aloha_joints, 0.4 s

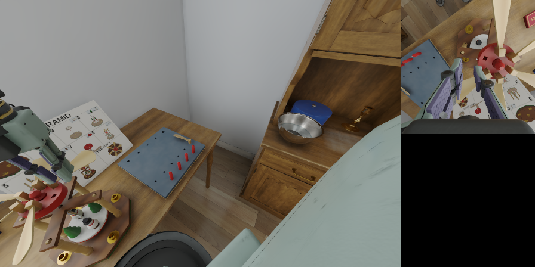R joints -86 112 58 113 54 110 -33, 547 134 317, -5 0 -100, 11 99 -1, 20. Torso joints 601. Base. Head -35 43. Camera 224 -47 596, 60 -42 -68, -57 -82 0
[-1.502, 1.960, 1.009, 1.971, 0.935, 1.916, -0.578, 0.17, 0.601, 0.000, 0.000, 0.000, -0.605, 0.751]

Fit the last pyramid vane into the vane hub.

[-1.238, 1.962, 1.048, 1.988, 0.960, 1.869, -0.415, 0.24, 0.601, 0.000, 0.000, 0.000, -0.605, 0.751]
